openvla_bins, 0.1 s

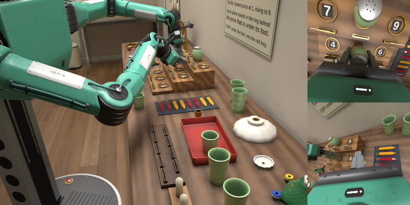R 135 -182 1139, 71 20 68, 39 69 -61, 0. L 140 -244 1382, 24 86 46, 13 44 -89, 50. Base. Camera 1313, -6 -89 -46

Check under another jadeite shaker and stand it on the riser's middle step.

128 128 128 128 128 128 0 128 132 131 128 128 128 90 128 128 128
